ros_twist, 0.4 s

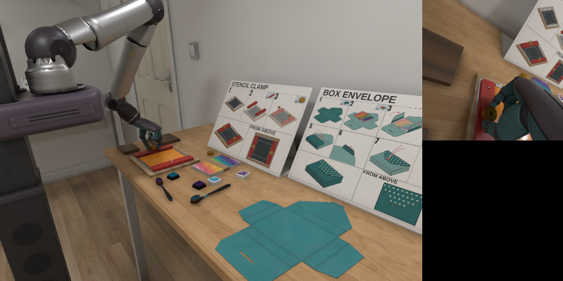R 367 211 38, 0 1 -100, 95 -33 0, 11, tips 15 29 123, 15 64 125, 7 45 62, -11 43 56, -22 42 51. Base. Camera -23 -863 419, 50 80 -32, 83 -55 -8

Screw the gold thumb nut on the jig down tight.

twist: {linear: {x: -0.002, y: -0.001, z: -0.001}, angular: {x: 0.01, y: 0.01, z: -2.06}}
gripper: {position: 0.000}
thumb: {thumb_x: -0.001, thumb_y: -0.006, thumb_z: 0.005}
index: {index_x: 0.000, index_y: 0.000, index_z: 0.000}
middle: {middle_x: 0.000, middle_y: 0.000, middle_z: 0.000}
ring: {ring_x: 0.000, ring_y: 0.000, ring_z: 0.000}
little: {little_x: 0.000, little_y: 0.000, little_z: 0.000}
cmd_vel: {linear: {x: 0.000, y: 0.000}, angular: {z: 0.000}}
